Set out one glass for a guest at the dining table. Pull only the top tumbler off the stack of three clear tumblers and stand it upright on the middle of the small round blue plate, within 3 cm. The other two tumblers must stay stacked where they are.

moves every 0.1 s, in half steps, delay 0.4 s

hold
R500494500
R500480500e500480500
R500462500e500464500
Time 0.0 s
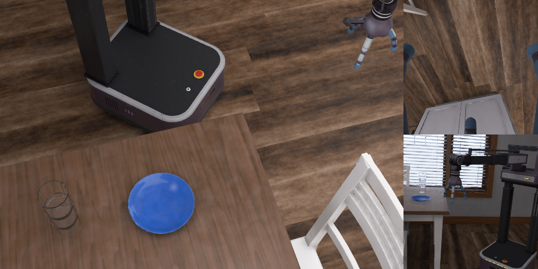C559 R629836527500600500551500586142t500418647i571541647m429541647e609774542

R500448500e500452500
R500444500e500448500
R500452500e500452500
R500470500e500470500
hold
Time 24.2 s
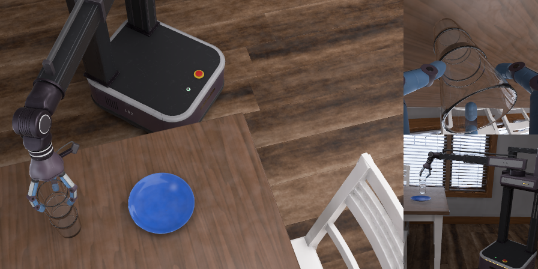C559 R404842406497592461529464411070t500458644i530525644m457521647e411786453

R469496488508502447500i467473482m546477479
R475496489513502453500i465473479
R486496491509500469500i461474477m541474481
R500498497499500491500i459477477m536473484
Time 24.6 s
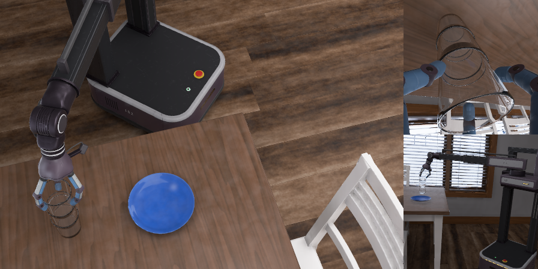C559 R403842405503592461526462411070t500458644i531525645m458522647e405786453

R517498503486500518500
R529498506480498537500
R534500505484498549500i458476476
R526498501493498548500m539473482
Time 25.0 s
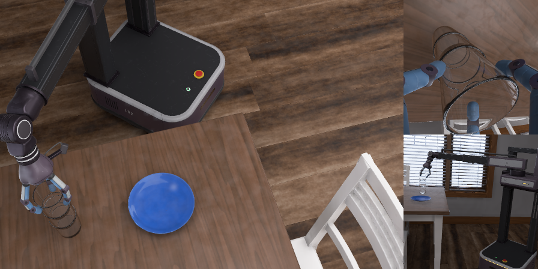C559 R399842404523592467517463408070t500458644i536522647m463525645e393786448

R516498498495498531500i463475479m542474481
R501498494496500505500i466474481m545477480
R482498493494500475500
R471496491497502455500
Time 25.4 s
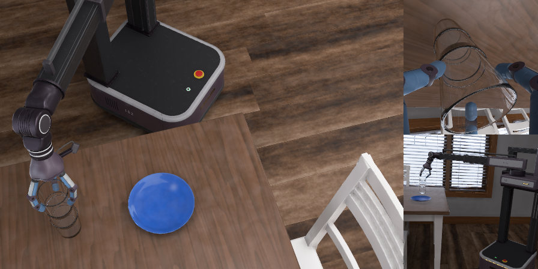C559 R403842406501592461527462411070t500458644i531525645m458522647e411786453

R467496489505502446500
R475496489513502453500
R486496491509500469500i462474478m541475482
R501498494499500491500i460476477m537474484
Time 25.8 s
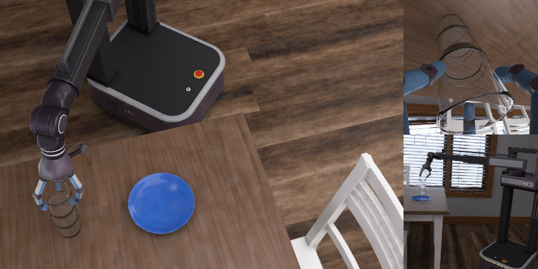C559 R403842406503592461526462411070t500458644i531525644m458522647e405786453

R517498503486498518500
R529498506480498537500
R534500505484498549500i458476475m536473484
R526498501491498546500i460476476m539474482
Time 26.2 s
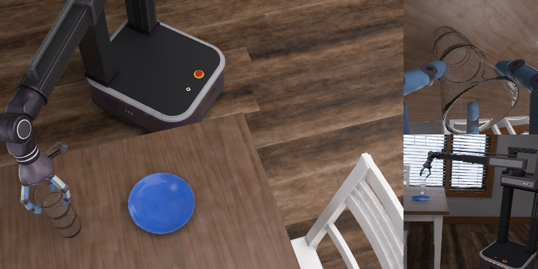C559 R399842404523592468516463408070t500458644i536522647m463525645e393786448

R516498498495498531500i463475479m542475481
R501498494496500505500i466474481m545477480
R482496493495502476500
R475494493493502463500
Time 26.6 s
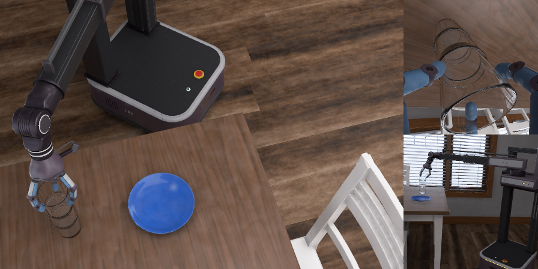C559 R403842406501592461527462411070t500458644i531524645m458522647e411786453

R482494493493500470500i467473481m546477479
hold
R502496496i463474478m543476480
R501496494
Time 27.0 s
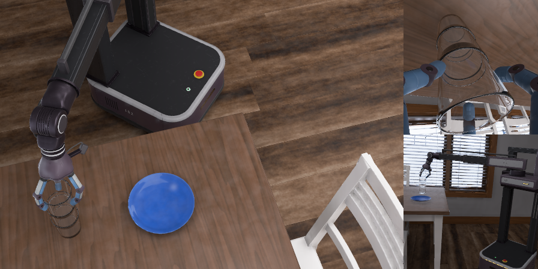C559 R403842405502592462526462411070t500458644i530524644m458522647e406786453

hold
R502494496
R502492496
R502490496
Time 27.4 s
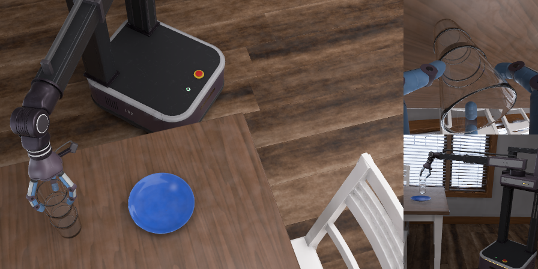C559 R402842405510592461523460411070t500458644i533523646m460523647e403786453

R502490496493500498500
Rm541476481
hold
hold
Rt500534489i462478479m540478482
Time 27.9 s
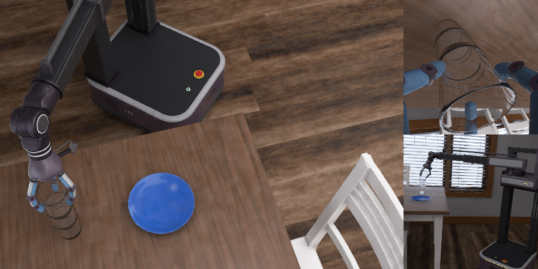C559 R402842404510591461523459412070t500457645i534522646m461522647e403785453

hold
hold
hold
R493498500503500490500
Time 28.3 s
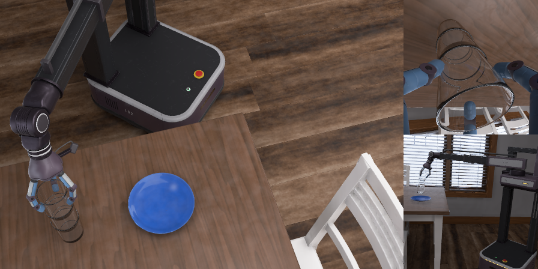C559 R402841404511591459523458412070t500456645i533521645m460521647e403785454

R489498498507500480500
R483498497513500473500
R486498498513500478500
R501498502501500502500
R520498507487500529500
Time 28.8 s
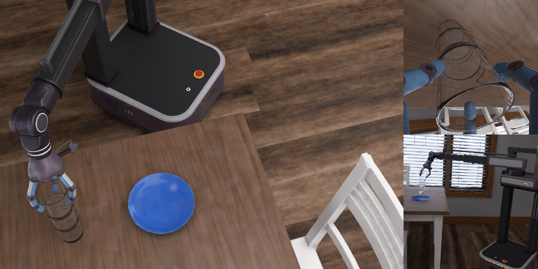C559 R401841404516591461520458411070t500456645i533522645m460521647e399785452

R533500511486498552500
R529500509493498555500
R510500503497500517500
R486496498499502476500
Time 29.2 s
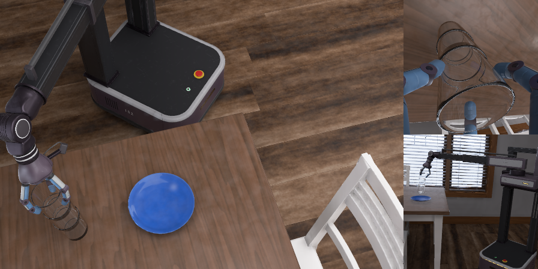C559 R401841404517591463520460411070t500457645i533522645m460521647e398785451

R466498495508502450500
R472496493515500449500
R493496498504500482500
R516496505490500520500i461478478m539476483
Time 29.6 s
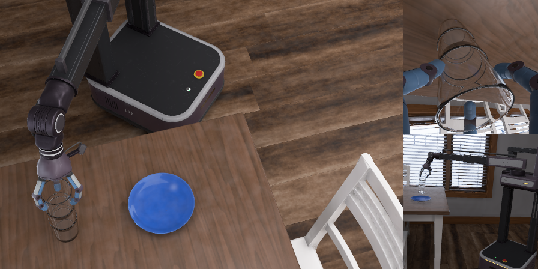C559 R404842405500592460527461412070t500456645i533522645m460522647e407785454

R533500511488498548500
R530500508493498552500
R508498501497500517500
R483494497498502477500i465476481m543478481
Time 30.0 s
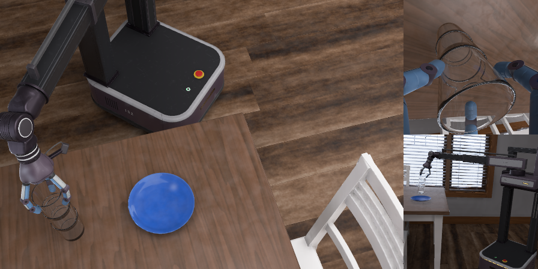C559 R400841404519591463519460410070t500457645i534522645m461522646e399785451

R468496494508502450500
R474496492515500449500
R495496496504500482500
R516496505490500520500
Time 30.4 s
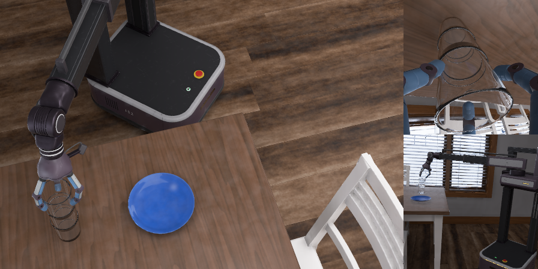C559 R404842405500592460527462412070t500456645i531523644m458520647e407785454

R534498512487498547500i461478478m538476483
R531500509493498552500
R510498503496500518500
R486496501498500477500i463477480m541478482
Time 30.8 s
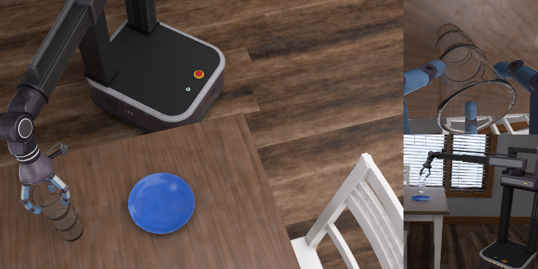C559 R399842404518591464518460410070t500457645i534522646m461522646e398785451

R468496494508502450500
R472496493517500448500
R495498496506500481500
R515498507490500520500
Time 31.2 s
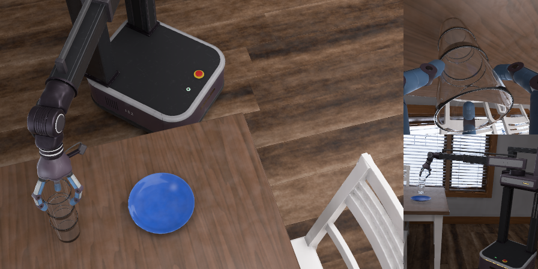C559 R404842405500592460527461412069t500456645i531522644m459520647e407785454

R534500512487498549500
R531500509492498553500
R507498500496500518500
R483496497498500477500
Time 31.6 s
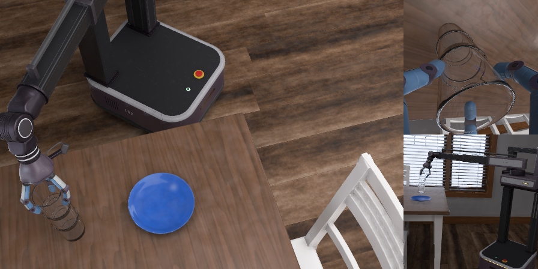C559 R400841404519591464518461410069t500457645i533522645m461522647e398785451

R465496493508502450500
R472496493515502449500
R496496498504500482500
R516496505488498521500
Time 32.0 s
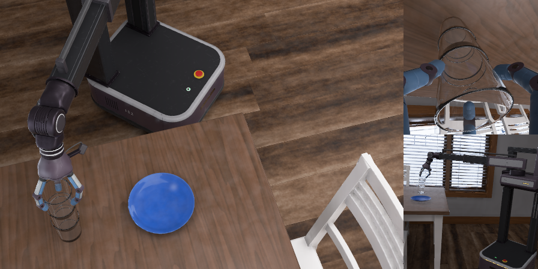C559 R404842405501592460527461412069t500456645i531522644m459521647e407785454

R534498512487498549500
R530500508493498552500
R508498501497500517500
R483496497499500476500
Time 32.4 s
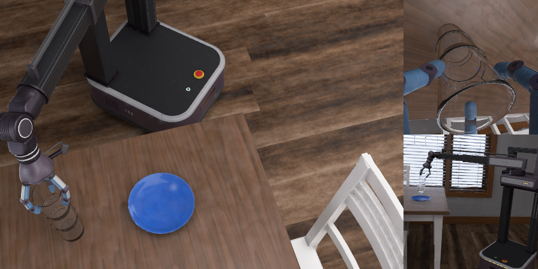C559 R401841404516591462520460411069t500456645i533522645m461522647e399785451

R466496495508502450500
R472496493515502449500
R496496498504500482500
R516496505490500520500
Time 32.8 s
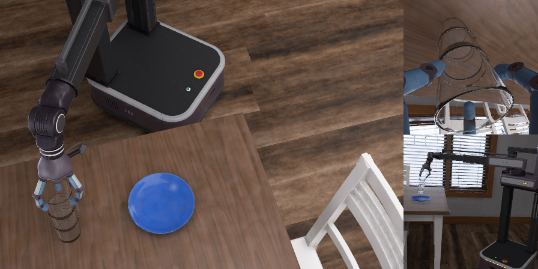C559 R403842405504592460526460412069t500456645i532522645m459521647e407785454

R534500512487498549500
R530500508493498552500
R508498501497500517500
R482496499499500476500
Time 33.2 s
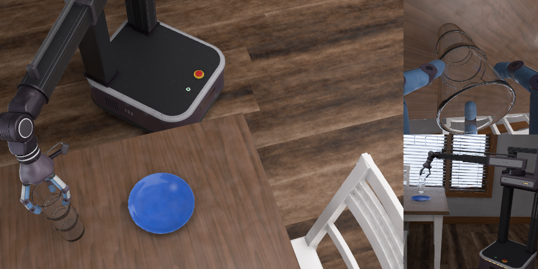C559 R401841404516591462520460411069t500457645i533522645m461522647e399785451

R466496495508502450500
R472496493515502449500
R496496498504500482500
R516496505488498521500i462476478m539477483
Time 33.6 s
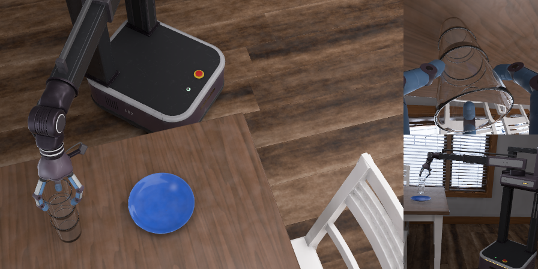C559 R403842405504592460525461412069t500456645i532522645m459521647e407785453

R533498511485498548500
R530498508493498552500
R508498501497500517500
R484496499499500476500
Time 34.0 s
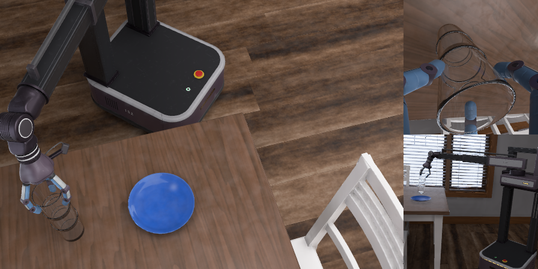C559 R400842404519591464518460410069t500457645i534522645m461522646e399785451

R468498494508502450500
R472496493515502449500
R496498498504500482500
R516498505488500521500
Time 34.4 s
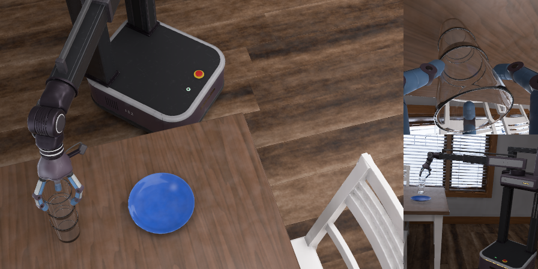C559 R404842405500592460527462412069t500456645i532522644m459520647e407785453

R534500512487498549500
R530500508492498553500
R508498501497500517500
R484496499499500476500t500534488i464476480m541479483
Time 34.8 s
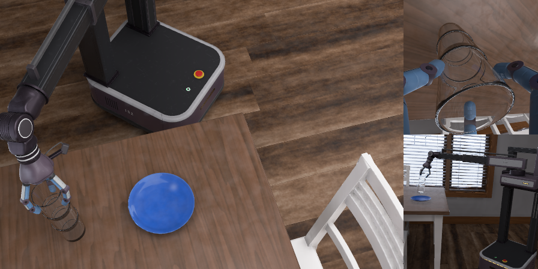C559 R400841404519591464518460410069t500456645i533522645m460521647e399785451

R468496494508502450500
R472496493515500449500
R496496498504500482500
R516496505490500520500
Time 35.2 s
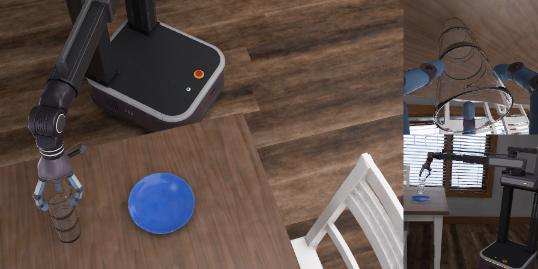C559 R404842405500592460527461412069t500456645i531522644m459520647e407785453

R534500512487498549500
R530500508492498553500
R507498502496500518500
R484494499497500480500
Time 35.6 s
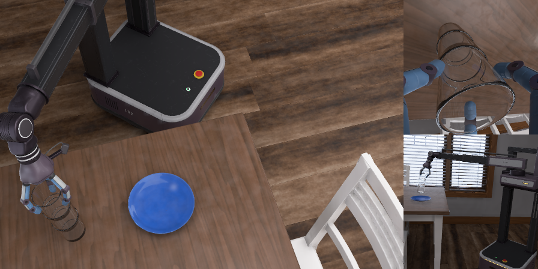C559 R401841404516591462520460411069t500457645i533522645m460521647e399785451

R479494498498500470500
R490494497
hold
R502494503
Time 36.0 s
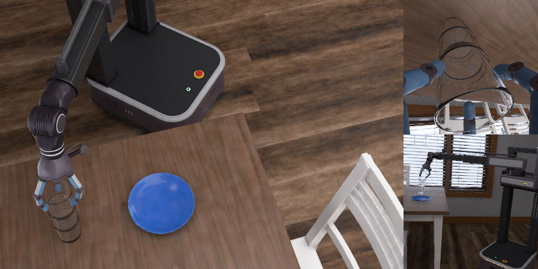C559 R403842405503591459526460412069t500456645i532522645m459521647e408785454

hold
hold
R501498502
hold
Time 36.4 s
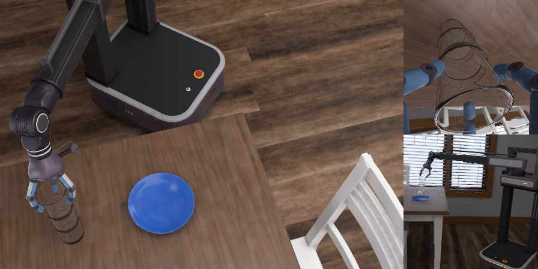C559 R402841404510591459523458412069t500456645i532522645m459521647e403785454

R498498501499502498500
R496498501500500490500
R490496500505500479500
R484498499510500473500
